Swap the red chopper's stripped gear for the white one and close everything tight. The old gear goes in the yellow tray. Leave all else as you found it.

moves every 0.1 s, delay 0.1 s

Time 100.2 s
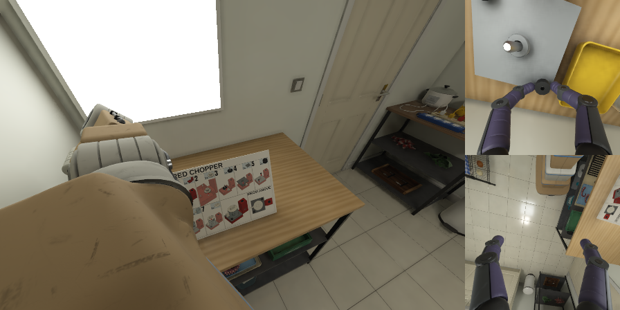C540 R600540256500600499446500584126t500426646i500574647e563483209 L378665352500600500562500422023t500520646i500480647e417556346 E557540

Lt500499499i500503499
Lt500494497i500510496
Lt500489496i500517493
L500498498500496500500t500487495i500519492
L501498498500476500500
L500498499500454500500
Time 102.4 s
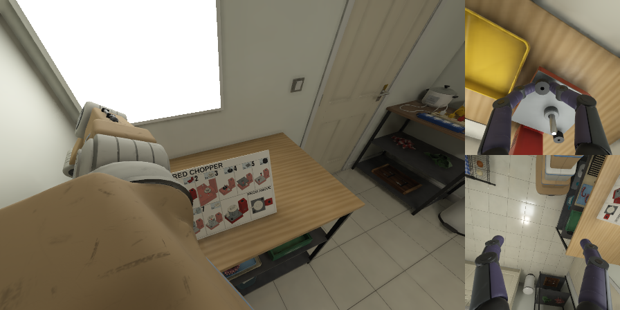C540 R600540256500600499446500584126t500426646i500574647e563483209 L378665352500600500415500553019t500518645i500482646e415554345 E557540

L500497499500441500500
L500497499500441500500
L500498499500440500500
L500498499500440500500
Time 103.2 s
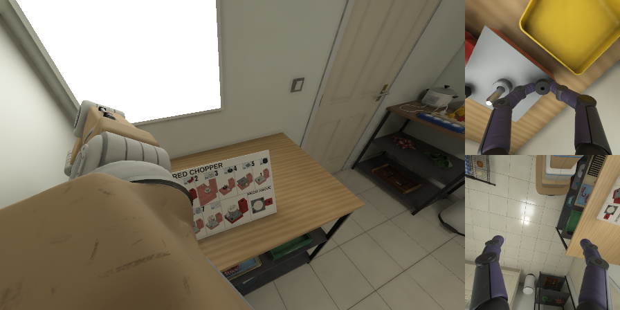C540 R600540256500600499446500584126t500426646i500574647e563483209 L378665352500600500462500407019t500518645i500483646e415553345 E557540

L500497498501465500500
L500497498501486500500
hold
hold
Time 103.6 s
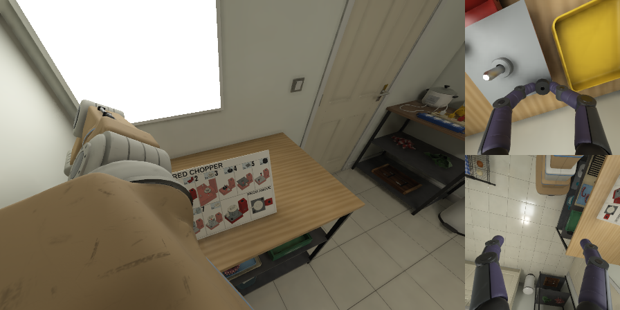C540 R600540256500600499446500584126t500426646i500574647e563483209 L378665352500600500504500400019t500518645i500483646e415552345 E557540

hold
L500498499
Lt500494498i500509497
Lt500499500i500500501
L500498499500504500500t500502500i500498500
L500498499500511500500t500504500i500496500
L500498499500526500500t500504499i500496499
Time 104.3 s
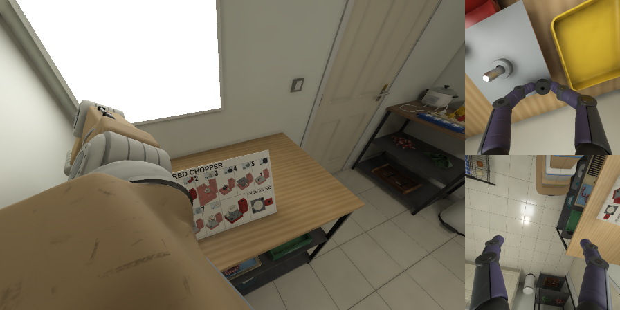C540 R600540256500600500446500584126t500426646i500574647e563483209 L378665352500600500499500400023t500521646i500481647e414552345 E557540

L500498498500544500500t500503500
L500499498500555500500t500501500i500497500
L500499498500560500500t500501500
L500499498500561500500t500501501
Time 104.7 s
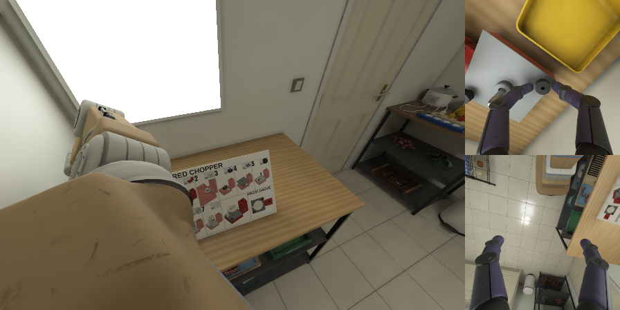C540 R600540256500600499446500584126t500426646i500574647e563483209 L378665352500600500439500421030t500524645i500477646e415552345 E557540

L500498498500561500500
L500498499500561500500i500499500
L500498499500560500500
L500499498500561500500
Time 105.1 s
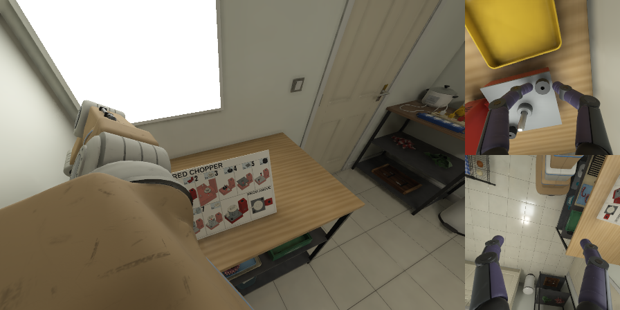C540 R600540256500600500446500584126t500426646i500574647e563483209 L378665352500600500400500498032t500525646i500476646e415553345 E557540

L500499498500561500500
L500499499500560500500
L500498499501561500500
L500498498501560500500t500501500
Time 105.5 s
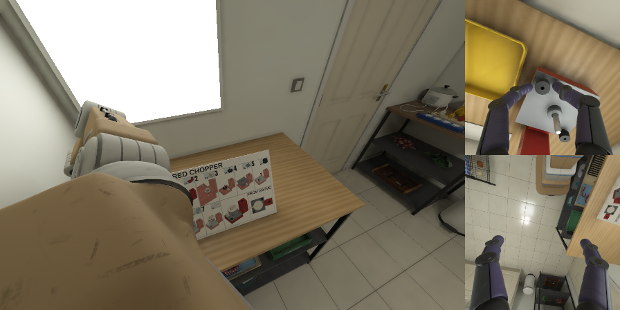C540 R600540256500600499446500584126t500426646i500574647e563483209 L378665352500600500436500577033t500525646i500475646e415553345 E557540

L500499498500560500500
L500499499500559500500
L500499499500560500500
L500498498500561500500
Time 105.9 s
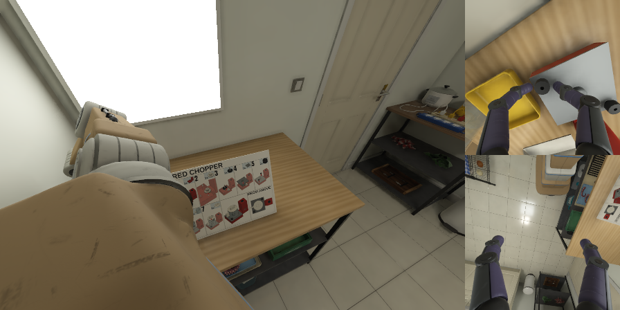C540 R600540256500600500446500584126t500426646i500574647e563483209 L378665352500600500518500598034t500526646i500475646e415554345 E557540

L499498498501561500500
L500498499501560500500
L500499499500560500500
L500499499500561500500
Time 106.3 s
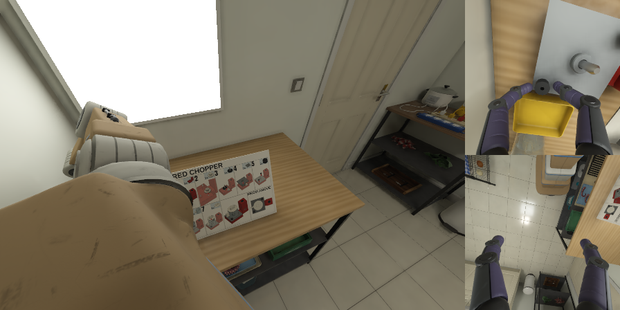C540 R600540256500600499446500584126t500426646i500574647e563483209 L378665352500600500587500549034t500526646i500475646e415554345 E557540

L500499498500562500500
L500498498501561500500
L500498498501560500500
L500499499500547500500
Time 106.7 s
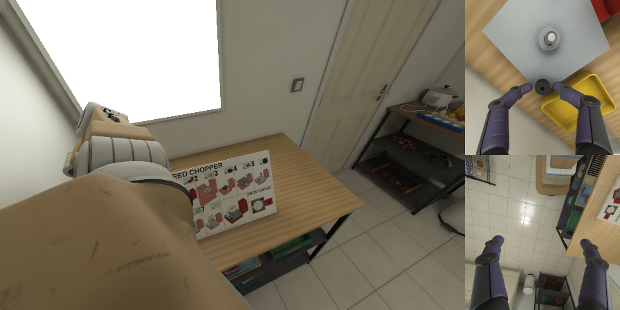C540 R600540256500600499446500584126t500426646i500574647e563483209 L378665352500600500592500462034t500526646i500475646e416554345 E557540

L500499499500523500500
hold
L500498498
hold
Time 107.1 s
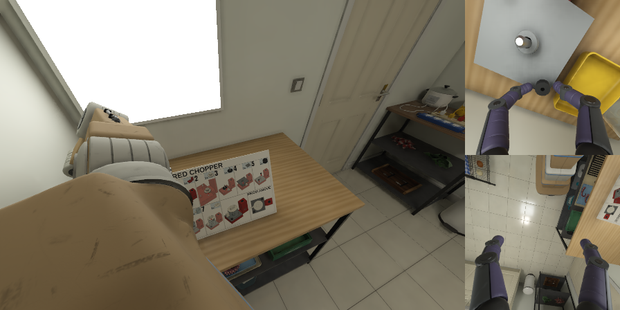C540 R600540256500600499446500584126t500426646i500574647e563483209 L378665352500600500576500435034t500526646i500475646e416554346 E557540

L500498499500503500500t500494500i500504501
L500498499500507500500
L500498499500508500500t500494500i500505500
Lt500494500i500506500
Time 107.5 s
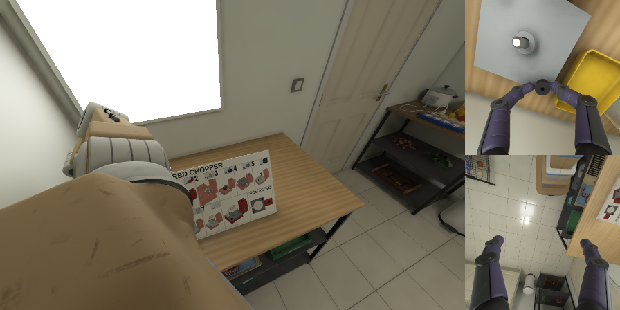C540 R600540256500600499446500584126t500426646i500574647e563483209 L378665352500600500572500430026t500521646i500478647e416554346 E557540

Lt500494500i500506500
Lt500498499i500502499
L500499499500487500500t500493497i500509496
L500499499500464500500t500488495i500516493
